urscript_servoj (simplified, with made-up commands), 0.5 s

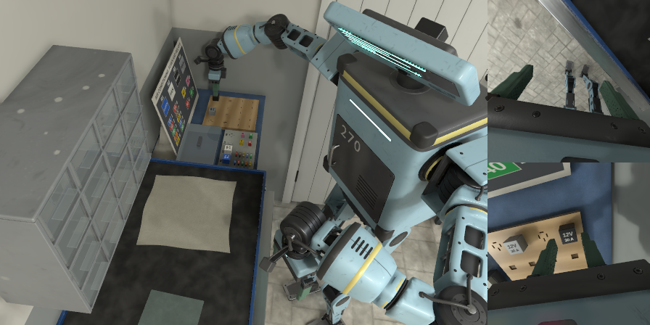R joints 49 86 -81 50 115 -59 -13, 219 -786 50, -1 1 -100, -50 -86 0, 40. L joints 95 46 -84 111 90 -95 65, 415 207 251, 0 0 -100, 0 -100 0, 110. Torso joints 518. Base. Camera 727 544 1098, -31 -61 -73, -91 41 5
right: servoj([0.8603, 1.4967, -1.4195, 0.8691, 2.0101, -1.0356, -0.2271])
right: rq_move(163)
left: servoj([1.6500, 0.8045, -1.4638, 1.9321, 1.5653, -1.6499, 1.1268])
left: rq_move(0)
set_torso([0.518])
set_base([0.000, 0.000, 0.0000])

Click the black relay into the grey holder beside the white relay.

right: servoj([0.8466, 1.4717, -1.4230, 0.8374, 2.0213, -1.0211, -0.2399])
left: servoj([1.6501, 0.8036, -1.4641, 1.9310, 1.5653, -1.6502, 1.1268])
set_base([0.000, 0.000, 0.0001])
